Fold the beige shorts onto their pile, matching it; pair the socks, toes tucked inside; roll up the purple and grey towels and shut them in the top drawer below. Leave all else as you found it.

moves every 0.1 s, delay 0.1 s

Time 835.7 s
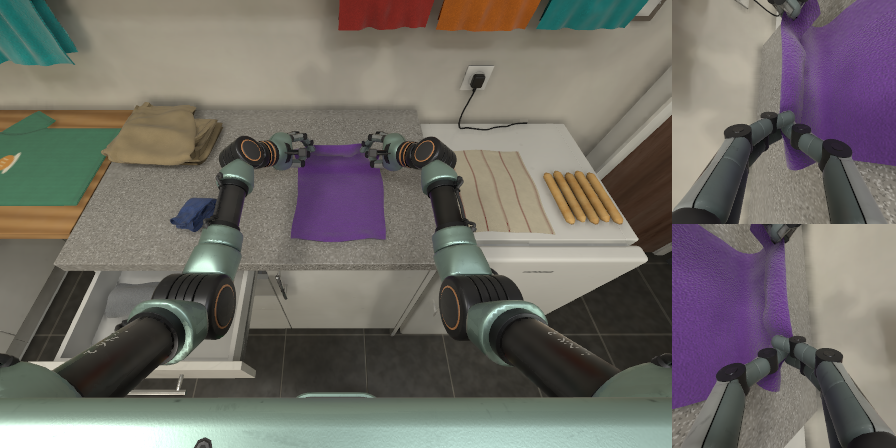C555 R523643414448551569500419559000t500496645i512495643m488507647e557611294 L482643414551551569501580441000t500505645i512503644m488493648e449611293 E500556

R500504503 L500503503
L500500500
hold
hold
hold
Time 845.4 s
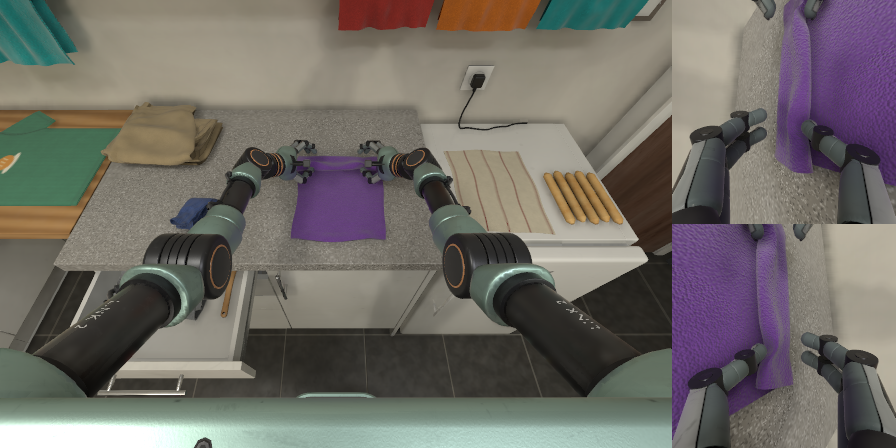C555 R523659419450555566500423564038t500472645i512527647m488527647e557600304 L482659418549556567501576435038t500528645i512473647m488473646e449600303 E500556

hold
R500497497
hold
R500497497
hold
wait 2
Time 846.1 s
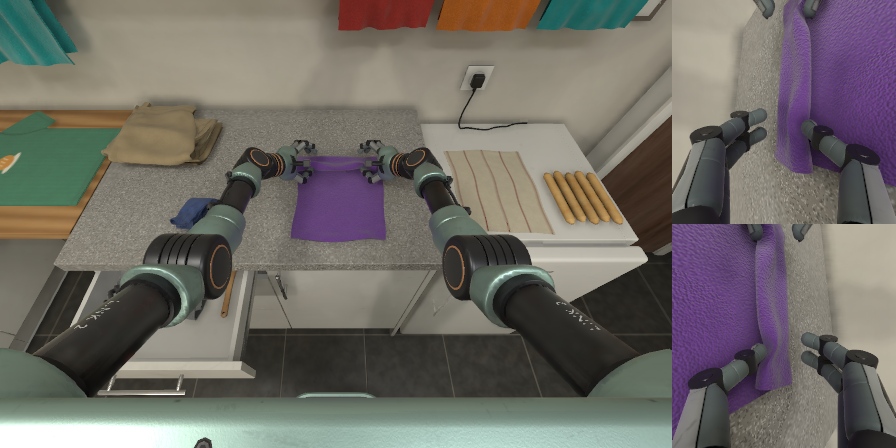C555 R523659419450555566500423564038t500472645i512527647m488527647e557601304 L482659418550556567501576435038t500528645i512473647m488473646e449600303 E500556

R499496493498500500500 L500496492499501500500
R499493486496500500500 L500493486497501500500
R499489481494500500500 L500489482494500500500
R500485479492500500500 L500485480491500500500
R500483478490500500500 L500483477490500500500
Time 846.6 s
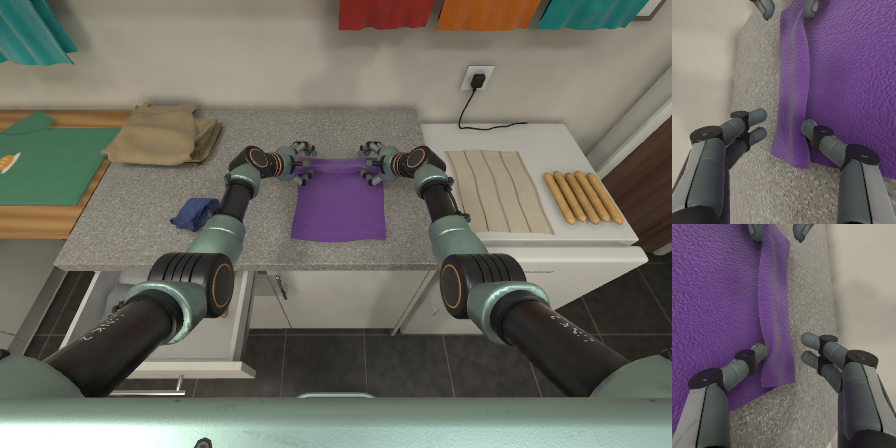C555 R523655413450561561500429570038t500472645i512527647m488527647e557608297 L482656412550561562500571429038t500528645i512473647m488473646e449607297 E500556

R500485477490500500500 L500484476490500500500
R500489477490500499500 L500489477490500501500
R500493478490500499500 L500492479490499501500
R500494477489501499500 L501494477489499501500
R501494475489501499500 L501494475489500501500
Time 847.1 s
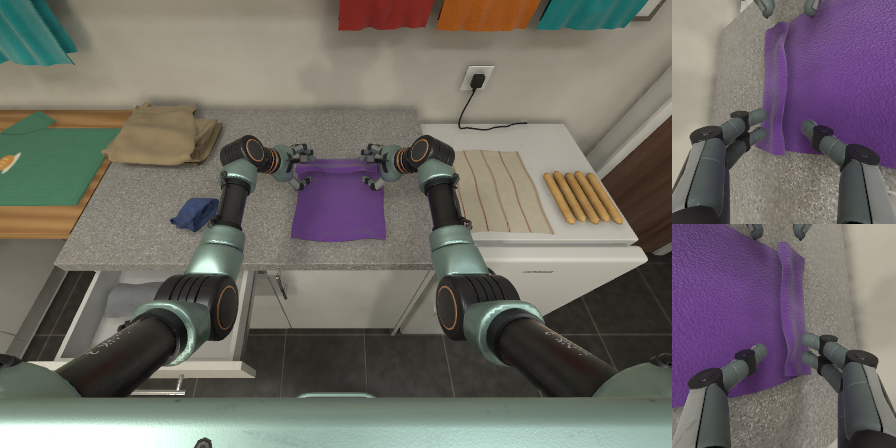C555 R523650399451573548500445584038t500472645i512527647m488527647e555612292 L482650399548573548501555416038t500528645i512473647m488473646e451612291 E500556

R500494473490500499500 L501495473490500502500
R500495471490500499500 L501496472490499502500
R500496471490500499500 L501496472490499501500
R500497472490501499500 L501496472490500501500
R499498472489501498500 L502497472489500501500
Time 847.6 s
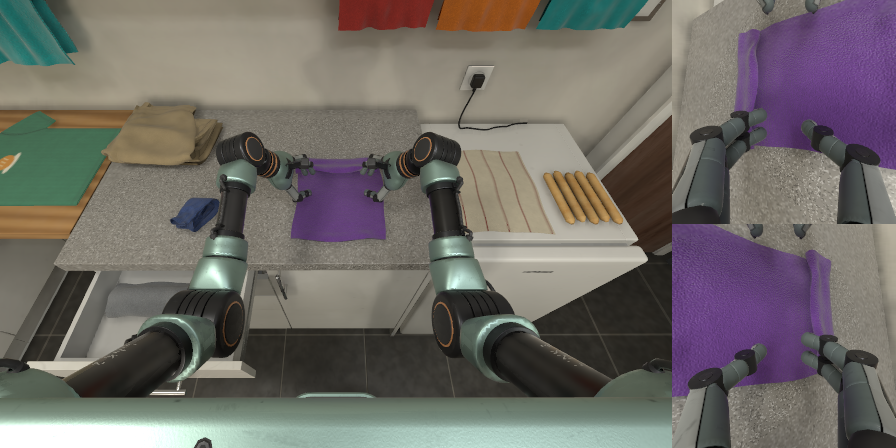C555 R523649386453581536500459591038t500472645i512527647m488527647e554616287 L483649386546581536501541409038t500528645i512473647m488473646e453616286 E500556

R499498473490500498500 L502498473490500501500
R500500473490500499500 L501500473491500501500
R500502473491500499500 L500503472491500501500
R499503473492500499500 L501504472491500501500
R499505473492500499500 L501505472491501500500
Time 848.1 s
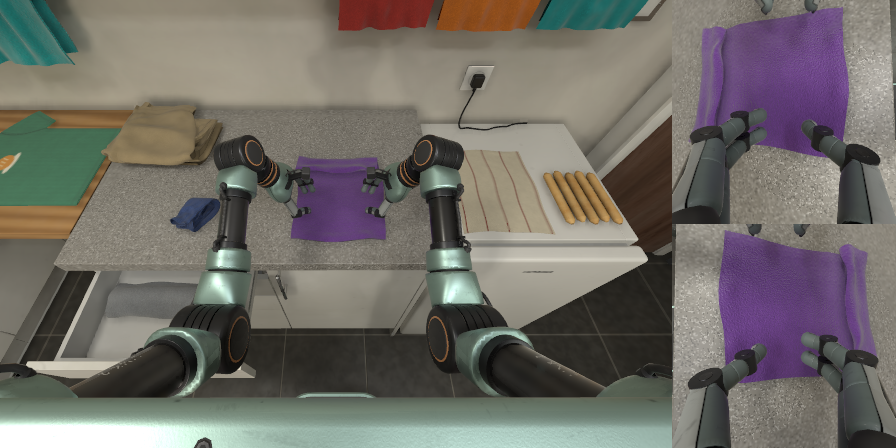C555 R523650372456587522499475597038t500472645i512527647m488527647e551619282 L483650372544587522501525403038t500528645i512473647m488473646e456618281 E500556

R499507474491500499500 L501506474490501499500
R499509476490500499500 L501509476489501499500
R499512481492500499500 L501512481491500499500
R500515486494500499500 L500515486494500500500
R500515491 L500516490
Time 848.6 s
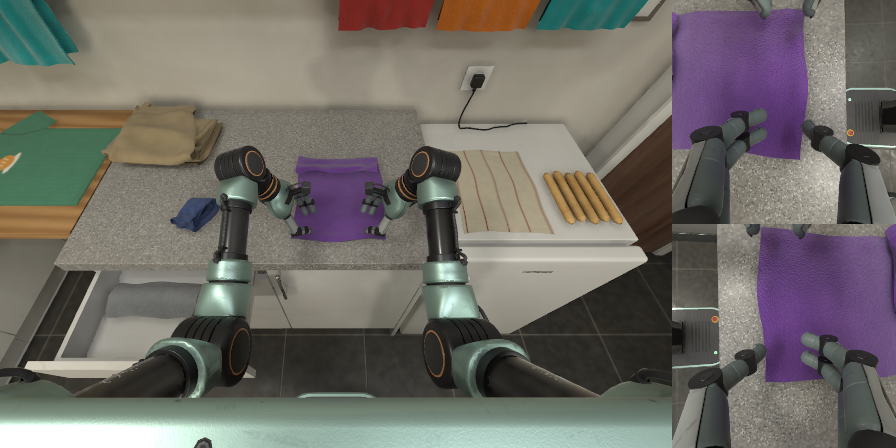C555 R523656361457590510500489599038t500472645i512527647m488527647e550621278 L484656361546588508500509400038t500528645i512473647m488473646e456620277 E500556

R500512495 L500512495
R501507497 L500507497
hold
hold
hold
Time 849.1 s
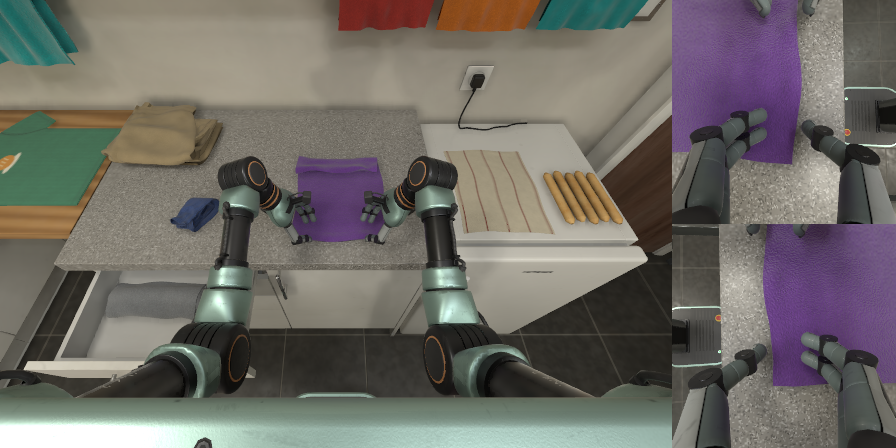C555 R523660360458590509499490599038t500472645i512527647m488527647e551621276 L484660359546589508500509400038t500528645i512473647m488473646e456621276 E500556

hold
R500499500
R500500501 L500499500
hold
L500499500
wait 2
R500500497 L500501498
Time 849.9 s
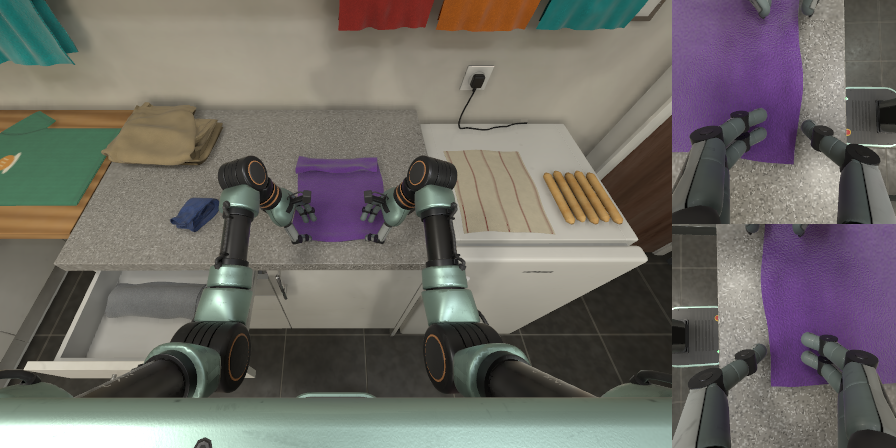C555 R523660361458590509499490599038t500472645i512527647m488527647e551621277 L484660360546589508500509400038t500528645i512473647m488473646e456621276 E500556

R500502496 L500503496
R500505496 L499505495501500500500
R501507496 L499506495502500499500
R501508497 L499508496
R500508499 L500508498
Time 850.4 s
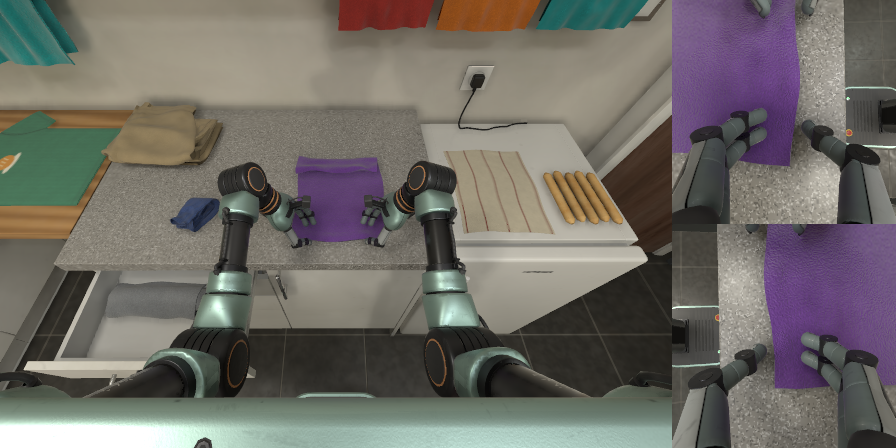C555 R523663360458590509499490599038t500472645i512527647m488527647e551622275 L484663358546588509500511401038t500528645i512473647m488473646e455622274 E500556

R500506499 L500507499500499501500
R500504499 L500504499
L500502499
R500503499
hold
